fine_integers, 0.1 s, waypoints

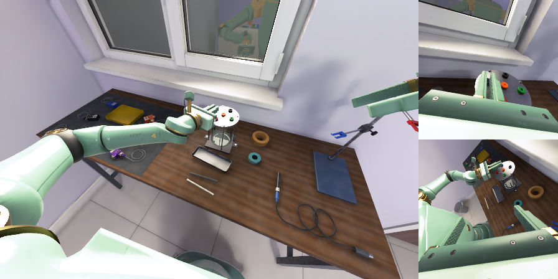R 467 -192 1135, 1 77 -64, 86 -33 -38, 110. L 627 138 942, 93 -32 -20, -32 -95 1, 8. Camera 177 23 1284, 63 19 -75, 29 -96 0
46728,-19193,113469,-20202,-11516,-5593,11000,62698,13815,94219,22491,-3667,18427,781

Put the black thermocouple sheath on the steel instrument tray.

46741,-19150,113469,-20202,-11521,-5598,11000,62774,13826,94460,22603,-3782,18345,486
